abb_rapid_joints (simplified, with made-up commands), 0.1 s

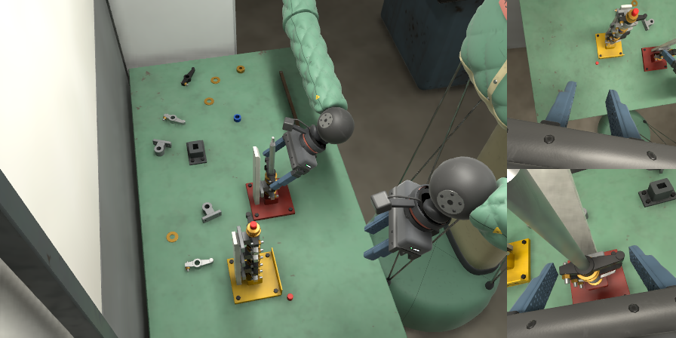R joints 57 33 -95 120 8 -88 -85, 655 -11 896, 72 -3 -70, -4 -100 0, 94. L joints 111 85 -110 138 77 -68 -144, 574 371 1190, 40 -15 -90, -34 -94 0, 40. Torso joints 821. Base. Camera 856 728 1981, -12 -56 -82, -98 20 0
T_ROB_R: MoveAbsJ [57.3,32.6,-95.0,119.7,8.4,-87.9,-84.8], v10, fine, tool0;
T_ROB_R: g_MoveTo 93.7;
T_ROB_L: MoveAbsJ [111.0,84.7,-110.1,138.5,77.1,-68.0,-143.7], v10, fine, tool0;
T_ROB_L: g_MoveTo 39.9;
Set_torso [821.2];
Set_base [0.0,0.0,0.0];

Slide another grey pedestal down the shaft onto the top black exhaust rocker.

T_ROB_R: MoveAbsJ [57.4,32.7,-95.0,120.3,8.5,-88.5,-84.7], v30, fine, tool0;
T_ROB_L: MoveAbsJ [110.8,83.9,-110.1,138.4,76.5,-68.1,-141.8], v40, fine, tool0;
